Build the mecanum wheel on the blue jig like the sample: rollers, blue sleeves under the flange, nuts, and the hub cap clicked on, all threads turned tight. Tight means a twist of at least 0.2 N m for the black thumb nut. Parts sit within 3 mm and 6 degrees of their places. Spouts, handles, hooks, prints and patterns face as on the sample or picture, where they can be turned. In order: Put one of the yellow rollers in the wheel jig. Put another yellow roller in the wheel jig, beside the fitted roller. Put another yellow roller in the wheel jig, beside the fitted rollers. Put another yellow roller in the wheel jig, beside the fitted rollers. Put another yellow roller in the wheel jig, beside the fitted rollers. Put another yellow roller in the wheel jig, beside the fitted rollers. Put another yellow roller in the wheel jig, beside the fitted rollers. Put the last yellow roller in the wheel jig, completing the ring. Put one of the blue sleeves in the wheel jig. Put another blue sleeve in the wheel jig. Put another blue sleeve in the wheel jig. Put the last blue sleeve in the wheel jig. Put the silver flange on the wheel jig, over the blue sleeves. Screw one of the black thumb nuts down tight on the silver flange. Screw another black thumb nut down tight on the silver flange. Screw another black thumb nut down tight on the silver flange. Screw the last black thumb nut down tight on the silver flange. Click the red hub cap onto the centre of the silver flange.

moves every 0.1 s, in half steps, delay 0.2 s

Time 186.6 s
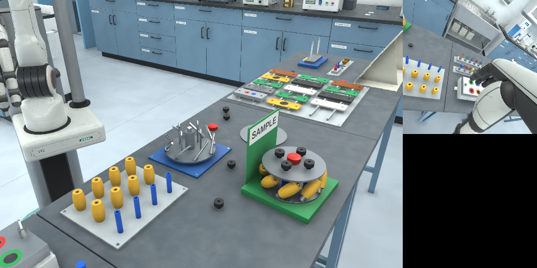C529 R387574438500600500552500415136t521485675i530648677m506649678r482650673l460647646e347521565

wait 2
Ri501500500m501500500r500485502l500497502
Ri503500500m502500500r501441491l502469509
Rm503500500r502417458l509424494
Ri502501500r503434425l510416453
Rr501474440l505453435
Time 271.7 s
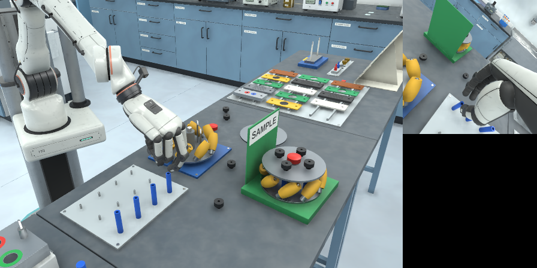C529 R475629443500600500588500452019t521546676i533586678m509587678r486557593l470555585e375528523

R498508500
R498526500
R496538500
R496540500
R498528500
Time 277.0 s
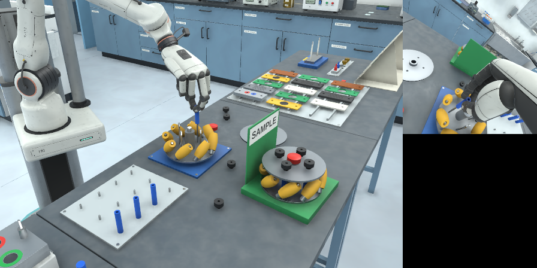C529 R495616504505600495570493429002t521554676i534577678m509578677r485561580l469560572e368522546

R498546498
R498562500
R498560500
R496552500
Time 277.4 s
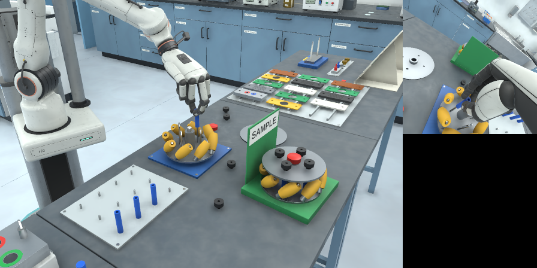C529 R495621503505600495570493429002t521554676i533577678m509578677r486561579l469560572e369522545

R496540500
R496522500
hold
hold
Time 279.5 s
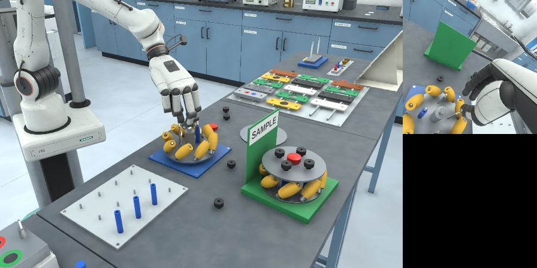C529 R485617479504600497555496417019t521546676i534587678m509586678r486556591l470556583e368522542

R461500398500524502500
R459506397500522502500r500500501
R459512397500522502500
R461518400500524502500
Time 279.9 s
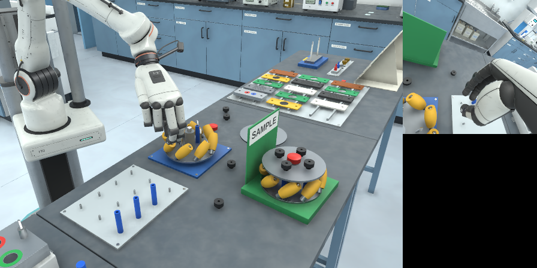C529 R477618456502600499540498408019t521546676i534587678m509586678r486557593l470556585e371523537

R464530408500522502500
R469538420498518502500
R479542449498512500500
R491538481
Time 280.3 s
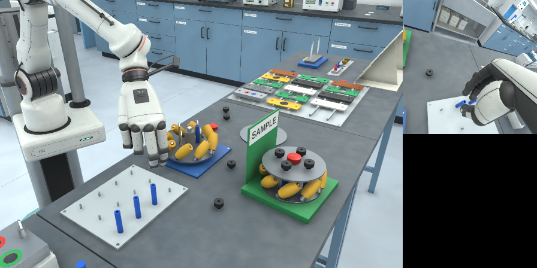C529 R468623436500600501524501403019t521546676i534587678m509587678r486557593l470556585e377527528

R496524496
hold
hold
hold
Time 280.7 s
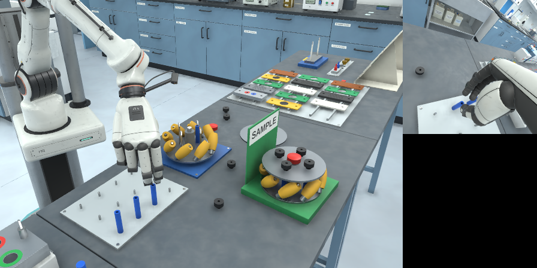C529 R466630431501600501521500402019t521546676i534587678m509587678r486557593l470556585e380529524

hold
R498516500
R498536500
R498542500
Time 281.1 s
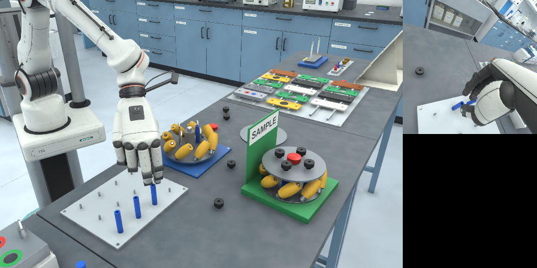C529 R467630431501600500521500402019t521546676i534587678m509587678r486557593l470556585e380529524

R498534502
R496518502
hold
hold
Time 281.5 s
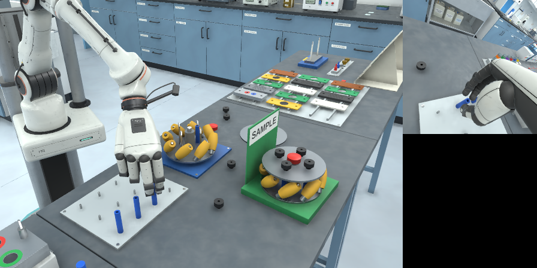C529 R467639431500600500521500402019t521546676i534587678m509587678r486557593l470556585e382530522

R498498500
Rt500501500i500496499m500498500
Rt500503500i500493499m500496500
Ri500494500m500496501
Rt500503500i500496500m500496500
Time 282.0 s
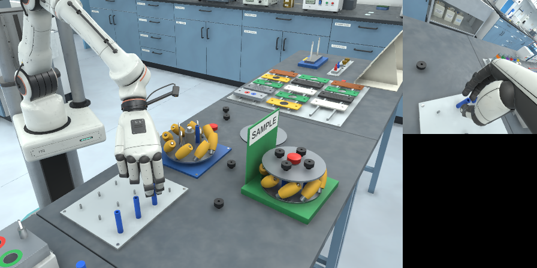C529 R467639431501600500521500402017t521547676i534585678m509585678r486557593l470556585e382530522

Rt500503501i500495500m500495500
Rt500503501i500495500m500494500
Rt500504500i500495500m500495500
Rt500502499i499499499m500499499
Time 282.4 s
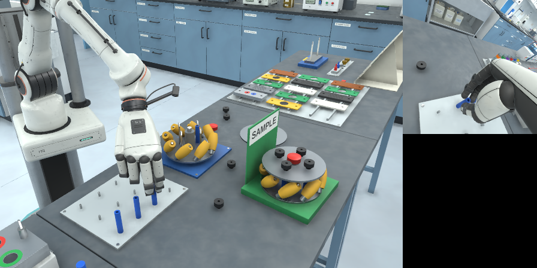C529 R467639431501600500521500402007t521550677i534578678m509579678r486557593l470556585e382530522

Rt500506498i499499499m500499498r500500499l500500499
Rt501510497i499497499m500497498r500500496l500500496
R496494502t501511497i499496499m500495498r500500496l501500496
R496476502t501509497i499495498r500500496l501501496
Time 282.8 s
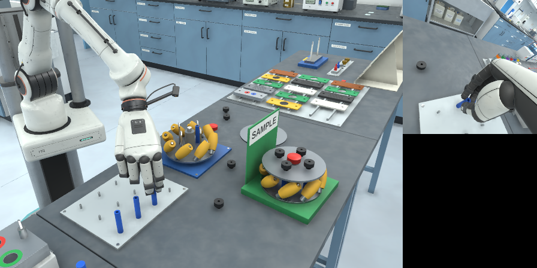C529 R467639431501600500521500402004t521552677i534577678m509578678r486557593l470556584e382530522

R498454504500502500500r500500496l501501496
R501434516500506502500i499495498m499495498r500501496
R504430536500510502500t500509498r500501496l501501497
R510436565498516500500r500501496l500501497
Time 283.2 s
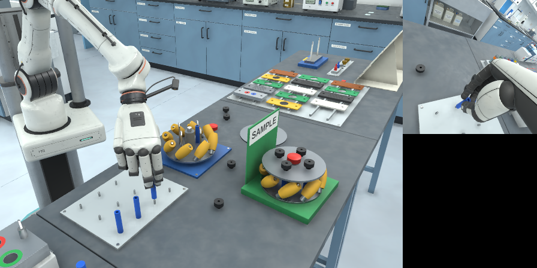C529 R467632431501600500520500402002t522553676i534576678m509578678r486557587l470557579e381529524

R516446587498522500500
R517456599498524502500r499501497l500501497
R517462601500526502500
R517464603500526502500r499502498l500501498
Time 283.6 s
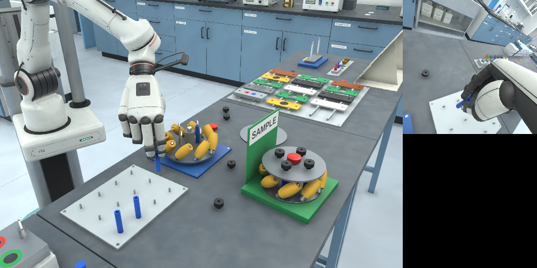C529 R470619446501600498506498400002t522554677i534576678m508577678r486558582l470558575e377526531

R519464603500526502500
R519466605500528502500
R517470603500528504500r500502499
R517474603500526504500
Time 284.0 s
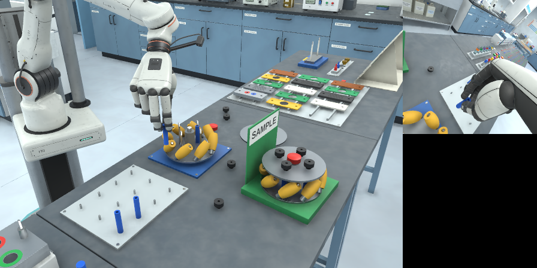C529 R474611468500600496486496401002t522554677i534576678m508577678r486560580l469559573e378525538

R519476605500526502500
R519484601500526502500
R516494593502524502500
R510516559502516502500
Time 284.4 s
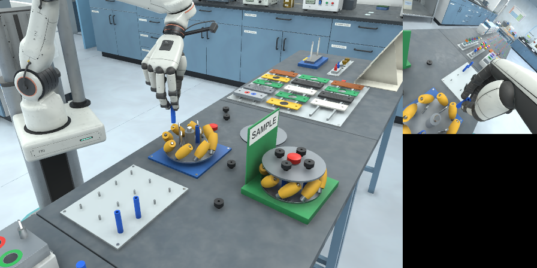C529 R479605490499600494466494406002t522554677i534576678m508577678r486561580l469559573e384527543

R502530526
R498524506502502502500
hold
hold
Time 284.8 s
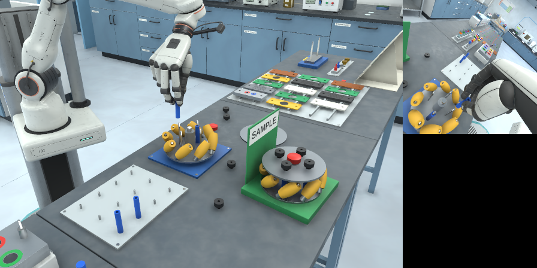C529 R481609501497600494457494410002t522554677i534576678m508577678r486561580l469559573e390529546

hold
R498508500504500498500
R498518500504500496500
R498518500502500496500
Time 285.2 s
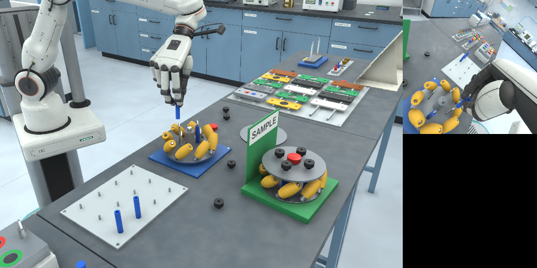C529 R481610501497600495457494410002t522554677i534576678m508577678r486561580l469559573e390530545

R496516500502500498500
R498514498
R498512498
R498506500
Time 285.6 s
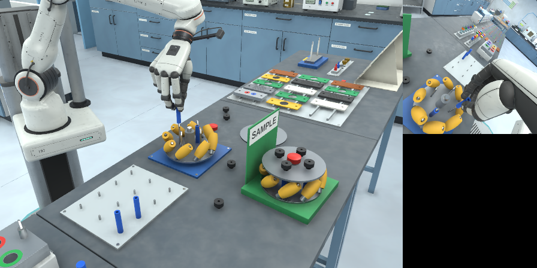C529 R481614501499600497457497410002t522554677i534576678m508577678r486561580l469559573e390530545

hold
hold
R496522500
R496546500
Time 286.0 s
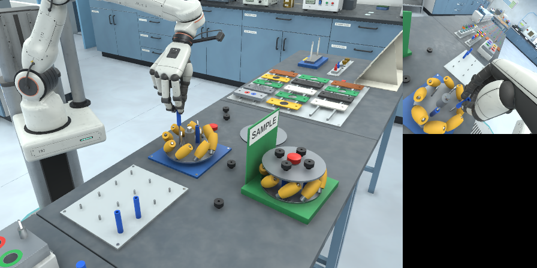C529 R481615501499600497457497410002t522554677i534576678m508577678r486561580l469559573e390530545

R498560500t499508497
R498560500
R498552500
R496540500
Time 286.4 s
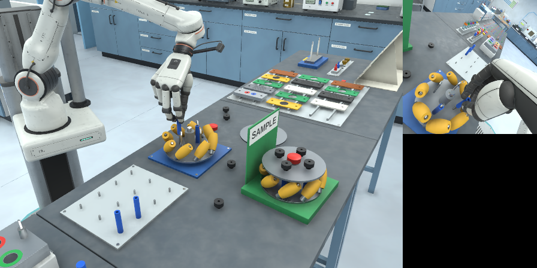C529 R481626501499600497457497410002t521554676i534576678m508577678r486561580l469559573e392531545

R496518500
hold
R498498500
hold
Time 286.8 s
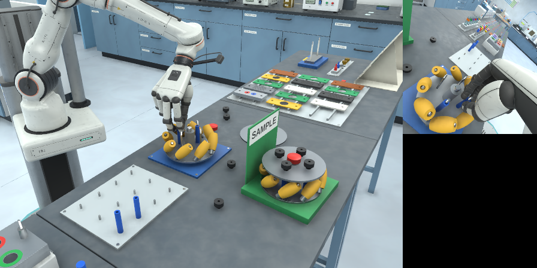C529 R481633501499600497457497410002t521554676i534576678m508577678r486561580l469559573e395532545

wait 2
R498496500t500504499i499497499m500498499
Rt500501500i500499500m500499500
Rt500499500i500501500m500501500
Rt500499500i500502500m500502500
Rt500498500i500503500m500502500
R498494500t500497500i500503500m500503500
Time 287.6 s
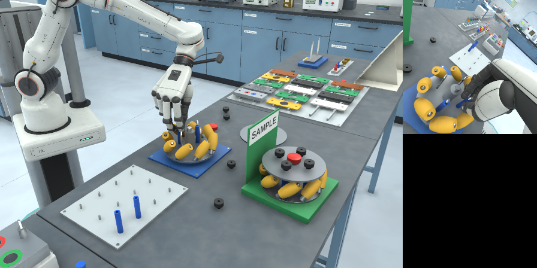C529 R481633501499600497457497410004t521552677i534577678m508578678r486561580l469559573e395532545

R498476500t500494500i500508500m500508500r500497504l500499502
R496456498t500496500m500506500r500496505l501497508
R493440484498498500500r500498508l500499506
R488438465498494500500r500499505l500499503
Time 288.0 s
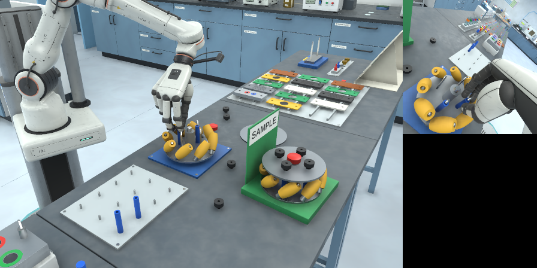C529 R481631501499600497457497410012t521549676i534582678m508583678r486560581l469559573e394532545

R480456435498488500500t501500500l501500502
R472478410498486500500r500500503l501500502
R471492398496484500500r500500503l501500502
R471496398494482500500r500500503l500500502
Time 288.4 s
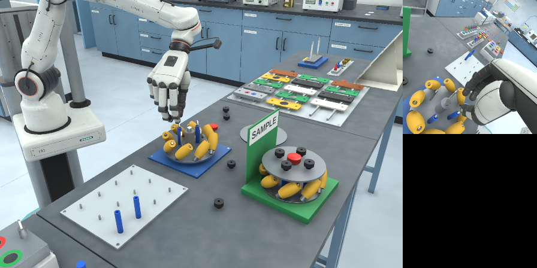C529 R479619493499600496461496408019t521546676i534587678m508586678r486557588l469556580e388529543

R469498398494482500500r500500503l500500502
R469502398494484500500r500500503l500500502
R469504398494484500500
R469504398494484500500l501499501
